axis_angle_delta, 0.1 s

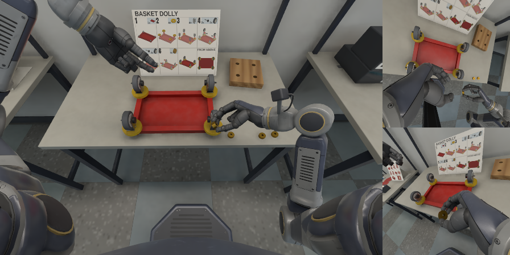R 380 -83 185, -20 79 -58, 98 15 -13, 19, tips 15 28 125, 24 62 126, 6 61 126, -10 43 56, -22 42 51. L 463 107 341, -34 -82 -46, -61 -18 77, 31, tips 15 -23 124, 24 -69 125, 7 -70 125, -10 -40 66, -21 -39 59. Base. Head 0 57. Camera 103 1 597, 54 0 -84, 0 -100 0

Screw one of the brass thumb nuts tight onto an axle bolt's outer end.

right position: 1.2 -2.6 -1.1; rotation: 0.81 0.44 -0.38 9.2; gripper: 0.4; thumb: 0.2 1.9 -0.6; index: -0.2 -1.3 -0.4; middle: 0.0 -0.7 -0.3; ring: 0.0 0.0 0.0; little: 0.0 0.0 0.0
left position: 0.2 -4.2 0.0; rotation: -0.21 0.85 0.48 9.4; thumb: 0.0 0.0 0.0; index: 0.0 0.0 0.0; middle: 0.0 0.1 0.0; ring: 0.0 0.0 0.0; little: 0.0 0.0 0.0
base: 0.0 0.0 0.0
